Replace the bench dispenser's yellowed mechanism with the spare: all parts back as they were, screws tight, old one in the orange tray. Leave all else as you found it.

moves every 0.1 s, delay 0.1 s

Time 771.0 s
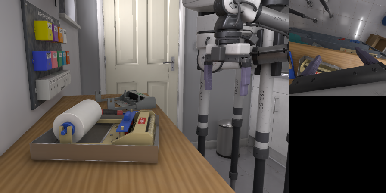C510 R559527416500600499554499416110e642497437

hold
R500497500
R500490500e500491500
R500482500e500482500
R500476500e500476500
R500477500e500477500
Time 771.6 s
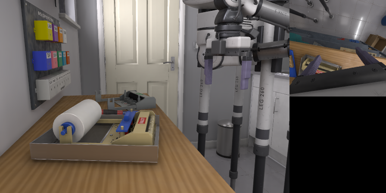C510 R559520416500600499554499416110e641491437

R500481500e500480500
R500489500e500487500
hold
hold
hold
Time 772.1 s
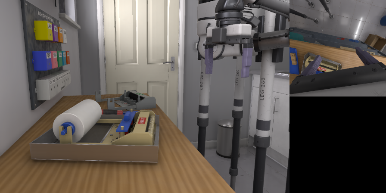C510 R559515416500600499554499416110e642486437

hold
hold
B501502499
B503508498
B506516496
B509523493
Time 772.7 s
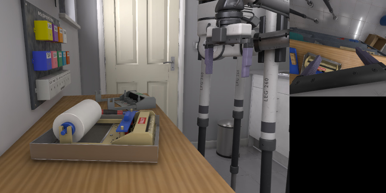C510 R559515414500600499554499416110e642485434

B512530491
B514535490
B515539489
B516541488
B517542487
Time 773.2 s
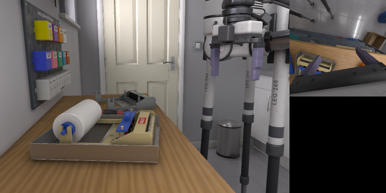C510 R559515397500600499551499414110e642485414

B517541487
B516539488
B514536490
B513532491
B510526492
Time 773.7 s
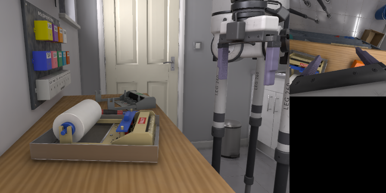C510 R557515379500600499547499412110e641485393

B508519494
B504511497
hold
hold
hold
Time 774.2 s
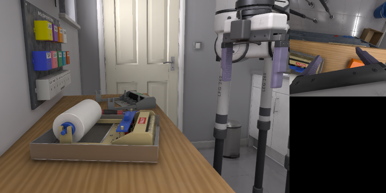C510 R557515374500600499546499411110e641485387

hold
hold
R498490502500501500460e500483503
R493482506500502500460e498469504
R480484517500504500460e486469494
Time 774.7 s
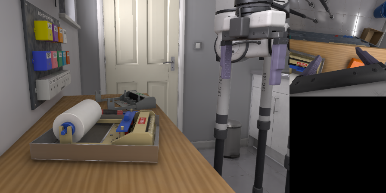C510 R555511376500600499545499411102e641479388

R466494528500507500460e473478481
R458500534500510500472e463481474
R457501536500510500500e458481473
R457500536501510500500e453480474
R456500536501510500500e447483474
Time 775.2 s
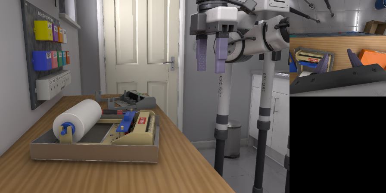C510 R535510391501600499531499405060e622468376

R456500536501510500500e442488475
R456500536500510501500
R456500536500510501500
R456500536500510501500
R457500536501510500500e434493493
